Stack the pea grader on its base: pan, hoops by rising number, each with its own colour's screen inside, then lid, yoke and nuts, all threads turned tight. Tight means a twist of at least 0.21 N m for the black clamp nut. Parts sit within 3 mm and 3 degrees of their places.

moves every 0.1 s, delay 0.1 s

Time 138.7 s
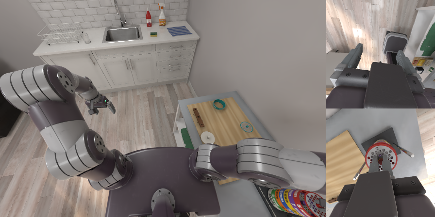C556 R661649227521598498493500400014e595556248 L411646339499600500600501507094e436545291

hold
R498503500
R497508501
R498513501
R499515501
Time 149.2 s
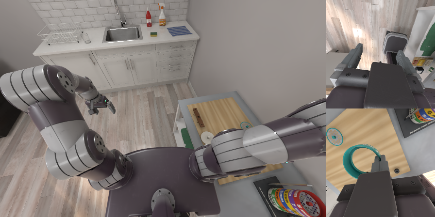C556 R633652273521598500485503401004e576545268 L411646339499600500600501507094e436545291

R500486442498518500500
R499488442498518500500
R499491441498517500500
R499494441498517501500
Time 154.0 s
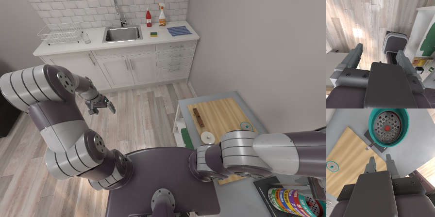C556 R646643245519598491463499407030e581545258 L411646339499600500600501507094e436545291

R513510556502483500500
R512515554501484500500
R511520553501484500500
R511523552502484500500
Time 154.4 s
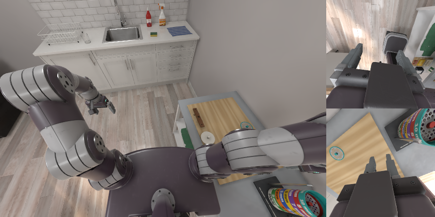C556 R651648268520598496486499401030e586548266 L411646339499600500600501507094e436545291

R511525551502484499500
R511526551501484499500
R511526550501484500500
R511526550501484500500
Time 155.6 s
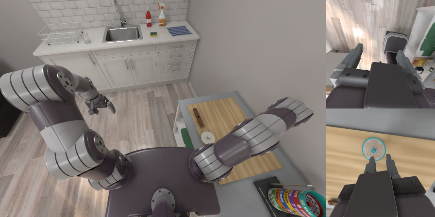C556 R666683332518598509550499413030e608585300 L411646339499600500600501507094e435545291

R503518514
R501509506
hold
R499500499
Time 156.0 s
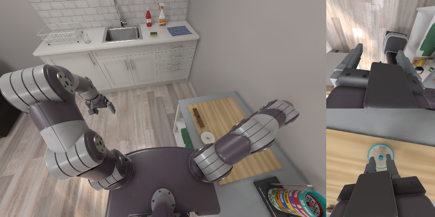C556 R667688336518598510551500414030e609590302 L411646339499600500600501507094e435545291

hold
hold
hold
R499498498
hold
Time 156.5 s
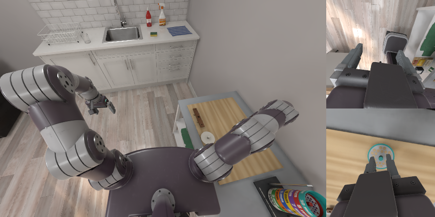C556 R667688336518598510551500414030e609591302 L411646339499600500600501507094e435545291

hold
hold
R499502499
R498507500
R497513500
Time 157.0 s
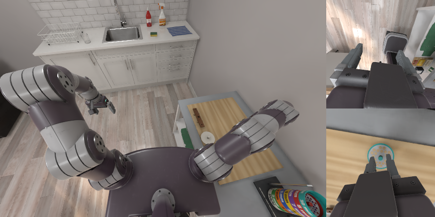C556 R667689336518598510551500414030e609592302 L411646339499600500600501507094e435545291

R498517500
R498515499
R499510499
R499505499
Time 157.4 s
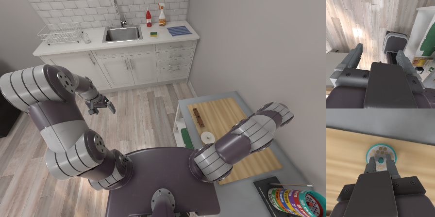C556 R667696336518598510551500414030e610597303 L411646339499600500600501507094e435545291

hold
hold
R499498499500500500470
hold
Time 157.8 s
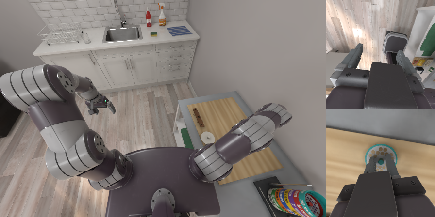C556 R667697336518598510551500414029e610597303 L411646339499600500600501507094e435545291

hold
hold
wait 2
R500491499
R499482499
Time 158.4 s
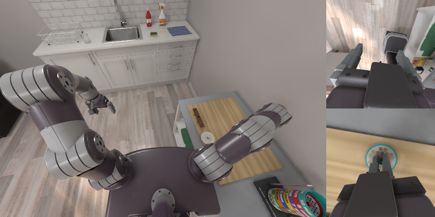C556 R667696336518598510551500414014e610596303 L411646339499600500600501507094e435545291

R499471497
R497466493
R493467481500502500500
R488471469500505501500
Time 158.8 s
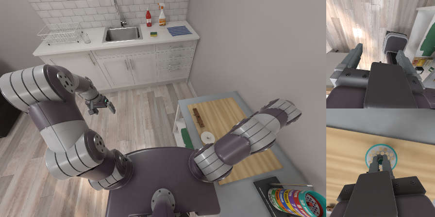C556 R666684332519598510550500413014e607584300 L411646339499600500600501507094e435545291

R484474459500508501500
R483475454500510501500
R482476453500511501500
R482477453500511501500
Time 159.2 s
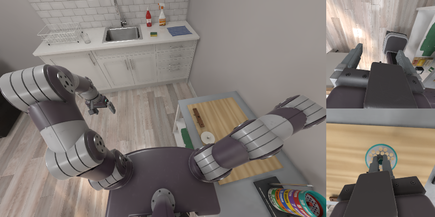C556 R660674317519598509540501408014e603572292 L411646339499600500600501507094e435545291

R482477453500511501500
R483477453500511501500
R482477452499511501500
R482477452499511501500
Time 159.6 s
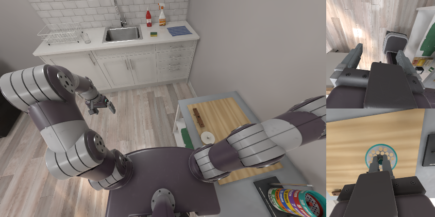C556 R652665298520598507525502403014e596560281 L411646339499600500600501507094e435545291

R482477452499511500500
R483477452499511500500
R484477451499511501500
R486478451499512501500
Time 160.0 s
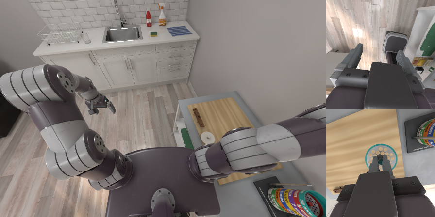C556 R644655278521598504509502400014e586550271 L411646339499600500600501507094e436545291

R488480450498512501500
R490481448498511500500
R495483447498511500500
R500484446498512501500
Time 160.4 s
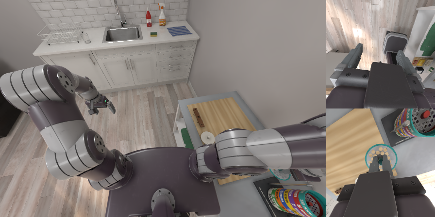C556 R640646254521598499490501400014e577544261 L411646339499600500600501507094e436545291

R506488446498512501500
R511491447498511500500
R519494452499510500500
R525496461499509500500
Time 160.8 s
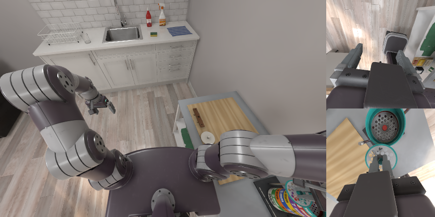C556 R643642235520598495476499403014e578544256 L411646339499600500600500507094e436545291

R533498475500507500500
R537501488500505499500
R532502497500503499500
R523502502
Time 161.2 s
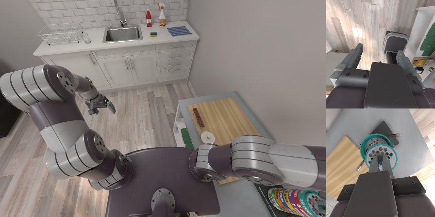C556 R657642226519598493467500406014e590551250 L411646339499600500600501507094e435545292

R511500503
R503499501
hold
hold
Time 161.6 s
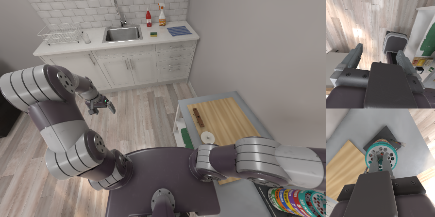C556 R661642226519598493467500406014e593553250 L411646339499600500600501507094e435545291

hold
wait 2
R499500501
hold
hold
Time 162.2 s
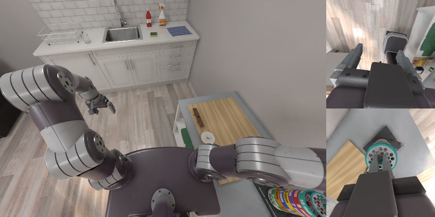C556 R661643227519598493467500406014e593553250 L411646339499600500600501507094e435545291

hold
R499503500
R498508500
R498513500
R499515500
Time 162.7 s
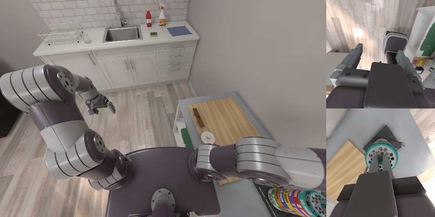C556 R660645227519598493467500406014e594554249 L411646339499600500600501507094e435545291

R499514500
R499511500
R499506500
hold
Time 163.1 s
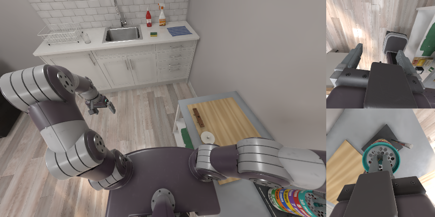C556 R660651227519598493467500406014e595556249 L411646339499600500600501507094e435545291

hold
hold
hold
R499499500500500500510
hold
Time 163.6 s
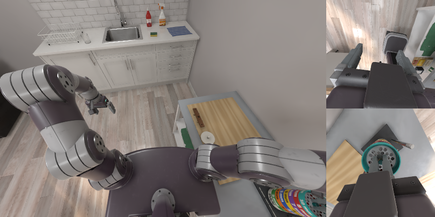C556 R660651227519598493467500406014e595556249 L411646339499600500600501507094e435545291

hold
hold
R499497500
R499487500
R498477500
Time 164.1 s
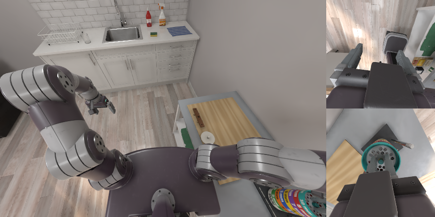C556 R660651227519598493467500406024e595556249 L411646339499600500600501507094e435545291

R489477502
R478483505
R464493510
R454501517
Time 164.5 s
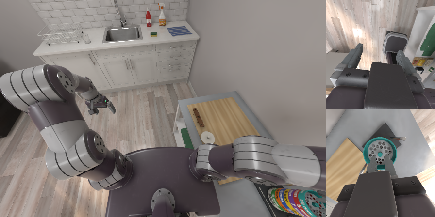C556 R656643228520598493467500406024e589551251 L411646339499600500600501507094e435545291

R453508526500498501500
R456513533499495501508
R461517538499493502500
R464520542499493502500
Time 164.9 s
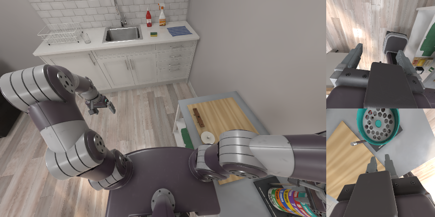C556 R638646238520598493470499405032e577544256 L411646339499600500600501507094e436545291

R468522543499492502500
R469522544500492502500
R470522544500492501500e500499515 Le500501500
R470522545500492501500e503500517
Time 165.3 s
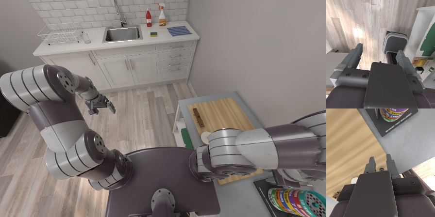C556 R623655256519598493481496402032e571544263 L411646339499600500600501507094e436545291

R469522545501492501500e502504519
R469522545501492501500e497510519 Le500500499
R468523545501491500500
R468523546502491500500e493515521
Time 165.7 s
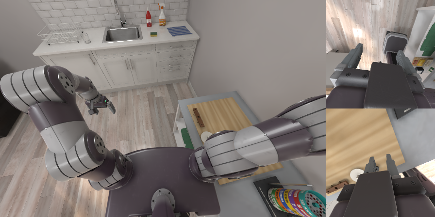C556 R611663274519598494492495400032e570545271 L411646339499600500600501507094e436545291

R468522545502492500500
R468523545502492501500e494517523 Le500499500
R470523544503492501500e495518525 Le500498501
R470523543503492500500e495519527 Le499498501
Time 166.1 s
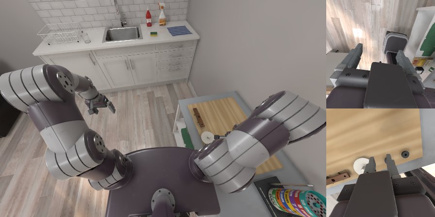C556 R597674296521598497505496400032e565555282 L411646339499600500600501507094e436544291

R472523540503493500500e494520527 Le499498501
R476523535503495501500e494521524 Le499498501
R483522524503497501500e496520517 Le499498501
R490518512
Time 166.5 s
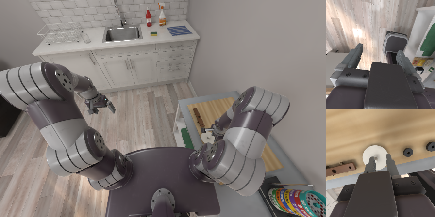C556 R587683311521598501513498401032e563563292 L411645339499600500600501506094e436543291

R496510505
hold
hold
hold
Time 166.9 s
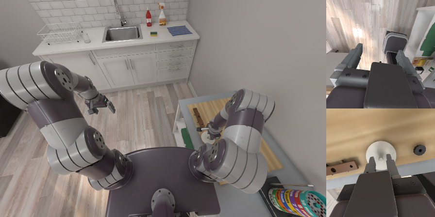C556 R585687314521598503514500401032e562566293 L411646339499600500600501507094e435544292

hold
hold
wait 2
R500506500
R500513500
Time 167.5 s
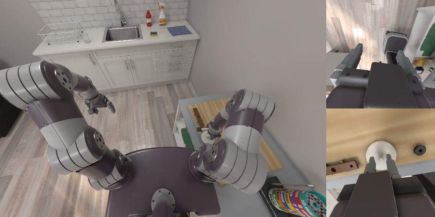C556 R585687314521598503514500401032e562566293 L411646339499600500600501507094e436544292

R500516499
R500515499
R500509499
hold
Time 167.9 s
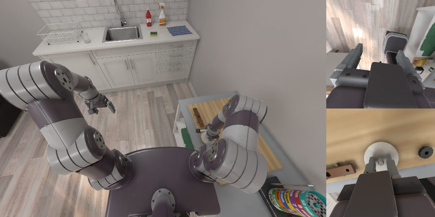C556 R585694314521598503514500401032e563572294 L411646339499600500600501507094e435543292

hold
R500499499500500500468
hold
hold
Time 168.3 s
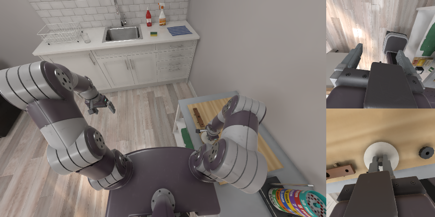C556 R586694314521598503514500401015e563573294 L411646339499600500600501507094e436544292

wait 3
R500491499e502490503 Le500501500
R501480498e502480501 Le500502500
R506468492
R513459483499501500500
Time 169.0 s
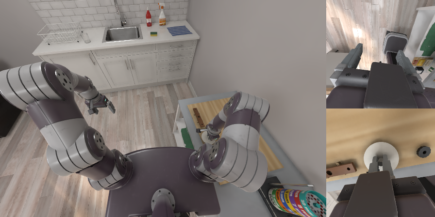C556 R586691314521598503514500401015e563569294 L411646339499600500600501507094e435544291

R520460472498503500500
R526465464497505500500
R529470460497507500500
R531473458498507500500
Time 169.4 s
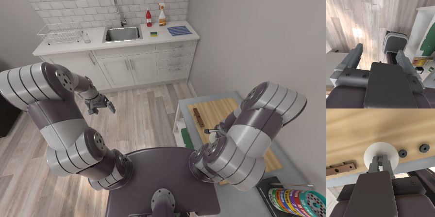C556 R595673301520598500509499400015e568550284 L411646339500600500600500506094e436544291

R531474458498507500500
R531473458498507500500
R530474459498507500500
R529476461498507500500
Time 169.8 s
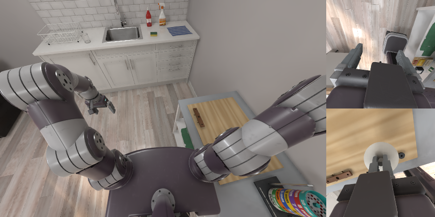C556 R605663286519598498500498400015e574541278 L411646339500600500600500507094e436544291

R529475461498507500500
R529472459499507500500
R530471458499506499500e487496480
R531471457499507499500e491499483
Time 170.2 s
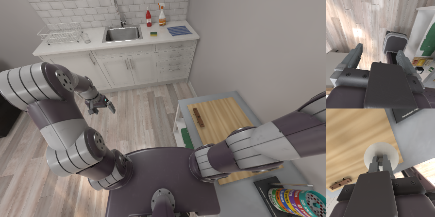C556 R617653269518598495490496401015e573536268 L411646339499600500600501507094e435544291

R532473457500507499500e498500485
R532475456500507499500e506501485
R533481455500507499500e512504485
R533486454500507499500
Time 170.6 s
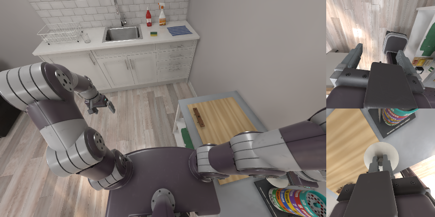C556 R630641252518598494481497402015e572535261 L411645339500600500600500507094e436544291

R534492454500507499500
R536496456500506498500
R539500464500505498500
R542503475500504498500
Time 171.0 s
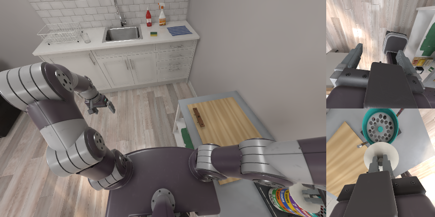C556 R646638231518598493470499405015e585542252 L411645339500600500600500507094e435544292

R537504487500503498500
R528503498
R516501502500500499500
hold
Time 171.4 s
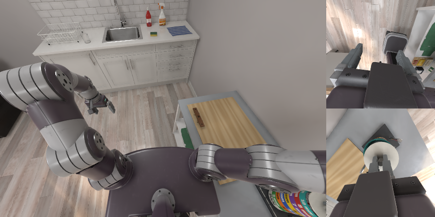C556 R659639226519598493467499406015e592547250 L411645339499600500600501507094e435544292

hold
R499498500
hold
hold
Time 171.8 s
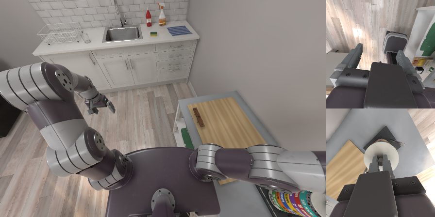C556 R661639226520598493467500406015e593548249 L411645339499600500600501507094e435544292

hold
R499498500
hold
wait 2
R498504501
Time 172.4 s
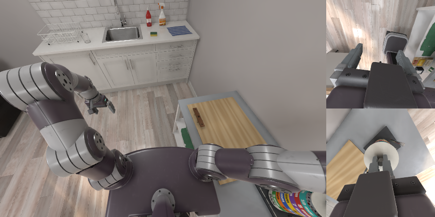C556 R661639226520598493467500406015e593548249 L411645339499600500600501507094e435544292

R498508501
R498510500
R498509500
R499505500
